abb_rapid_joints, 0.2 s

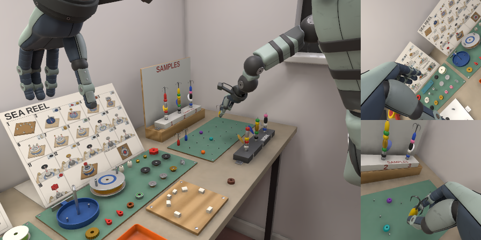R joints 125 26 39 99 57 19 45, 606 -259 906, 37 21 -90, 51 -86 1, 3, tips 12 27 105, 13 47 106, 5 37 54, -8 35 49. L joints 162 16 -65 67 -70 -44 6, 435 504 1198, -1 0 -100, -100 0 1, 81, tips 13 10 103, 18 -89 104, 3 -89 105, -11 -90 102. Torso joints 668. Base. Camera 107 697 1294, 56 -75 -36, -81 -59 -3
T_ROB_R: MoveAbsJ [124.7,26.4,38.5,99.0,57.0,18.8,44.7], vmax, fine, tool0;
T_ROB_R: g_MoveTo 2.6;
T_ROB_R: Set_thumb [12.3,26.8,104.6];
T_ROB_R: Set_index [13.4,46.8,105.8];
T_ROB_R: Set_middle [5.5,37.1,54.5];
T_ROB_R: Set_ring [-8.2,35.0,48.9];
T_ROB_L: MoveAbsJ [161.8,16.3,-64.8,67.5,-69.9,-44.4,5.7], vmax, fine, tool0;
T_ROB_L: g_MoveTo 80.6;
T_ROB_L: Set_thumb [12.6,10.3,103.3];
T_ROB_L: Set_index [17.7,-89.0,104.3];
T_ROB_L: Set_middle [3.4,-89.5,105.3];
T_ROB_L: Set_ring [-10.5,-90.1,102.1];
Set_torso [667.7];
Set_base [0.0,0.0,0.0];

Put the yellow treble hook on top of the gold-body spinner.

T_ROB_R: MoveAbsJ [132.0,32.1,37.4,112.7,61.2,21.0,49.6], vmax, fine, tool0;
T_ROB_R: g_MoveTo 0.0;
T_ROB_R: Set_thumb [13.7,35.7,102.3];
T_ROB_R: Set_index [14.8,37.5,102.6];
T_ROB_R: Set_middle [5.4,37.1,54.3];
T_ROB_R: Set_ring [-8.2,35.1,48.8];
T_ROB_L: MoveAbsJ [161.8,16.3,-64.8,67.5,-69.8,-44.3,5.7], vmax, fine, tool0;
Set_base [0.2,0.1,0.0];
